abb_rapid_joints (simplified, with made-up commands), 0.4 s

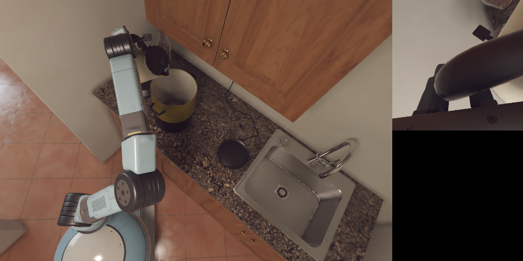R joints -82 -40 -68 92 132 -46 78, 767 -254 488, 84 3 -54, -48 -42 -77, 27. Camera 31 -395 1123, 43 -14 -89, -10 -99 11
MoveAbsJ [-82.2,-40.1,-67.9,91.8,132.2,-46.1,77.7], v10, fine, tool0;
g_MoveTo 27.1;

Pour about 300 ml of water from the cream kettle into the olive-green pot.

MoveAbsJ [-85.9,-43.0,-69.1,89.7,132.7,-45.6,74.5], v50, fine, tool0;
g_MoveTo 0.2;
